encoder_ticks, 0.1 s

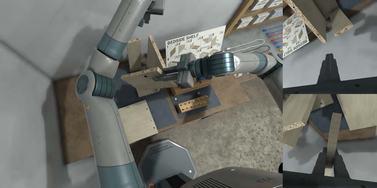R joints 63 33 -61 132 56 -72 30, 548 24 1248, 40 64 -66, -85 52 -1, 18. L joints 81 7 -54 71 54 -95 27, 806 -16 1317, 42 -19 -89, 42 91 0, 0. Torso joints 928. Base. Camera 292 183 1810, 33 -11 -94, -31 -95 0
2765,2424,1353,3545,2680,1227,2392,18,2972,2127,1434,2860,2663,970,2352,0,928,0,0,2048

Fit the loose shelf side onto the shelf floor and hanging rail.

2702,2423,1335,3585,2447,1316,2308,0,2972,2128,1434,2861,2663,970,2353,0,928,0,0,2048
